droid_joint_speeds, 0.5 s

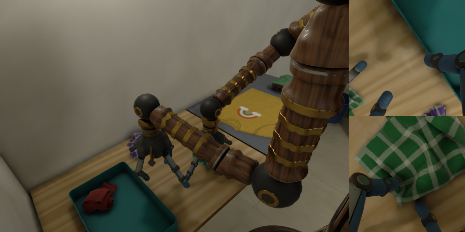R joints 14 49 -112 86 47 -71 -96, 453 95 25, 0 0 -100, -100 -7 0, 45, tips 0 -31 179, 146 0 158, 0 33 179, -145 0 159. L joints 15 -3 -2 110 0 -106 -93, 501 337 125, 1 0 -100, -17 99 0, 85, tips 0 52 179, 146 0 158, 0 -52 179, -146 0 157. Torso joints 598. Base. Camera -43 625 778, 67 -48 -57, -63 -78 -8

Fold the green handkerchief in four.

[-0.01, -0.01, 0.00, -0.02, -0.01, 0.02, -0.01, 0.86, 0.000, 0.016, 0.000, 0.000, 0.000, 0.000, 0.000, -0.014, 0.000, 0.000, 0.000, 0.000, 0.00, 0.00, 0.00, 0.00, 0.00, 0.00, 0.00, 0.56, 0.000, 0.000, 0.000, 0.000, 0.000, 0.000, 0.000, 0.000, 0.000, 0.000, 0.000, 0.000, 0.000, 0.000, 0.000, 0.000]
